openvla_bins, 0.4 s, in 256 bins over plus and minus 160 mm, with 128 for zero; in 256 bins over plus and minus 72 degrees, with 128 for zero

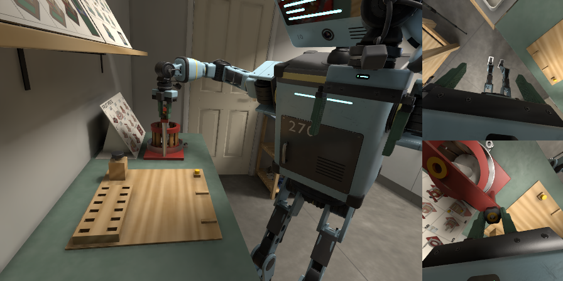R -221 -120 1060, -8 94 34, 90 21 -38, 33. L 248 -5 404, -8 94 34, -69 -30 66, 110. Base. Camera 494, 8 -94 -34

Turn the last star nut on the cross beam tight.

128 128 128 128 128 128 157 128 128 128 128 128 128 255 128 128 128
